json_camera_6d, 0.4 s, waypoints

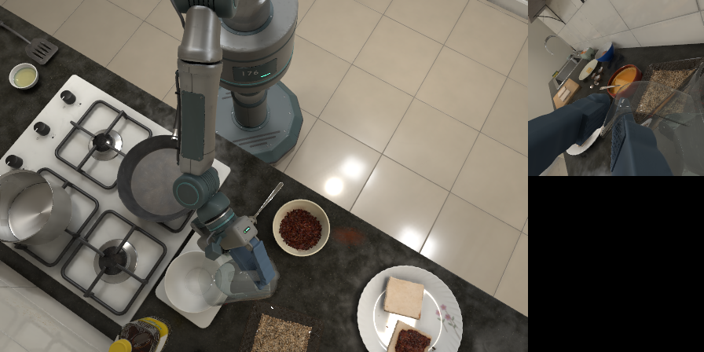R -1 225 825, 55 82 16, -60 26 75, 9. Camera 1068, 0 -27 -96
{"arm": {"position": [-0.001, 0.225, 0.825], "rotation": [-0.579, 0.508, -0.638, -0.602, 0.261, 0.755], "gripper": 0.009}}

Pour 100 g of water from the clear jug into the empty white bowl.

{"arm": {"position": [-0.003, 0.224, 0.823], "rotation": [-0.585, 0.512, -0.629, -0.591, 0.262, 0.763], "gripper": 0.000}}
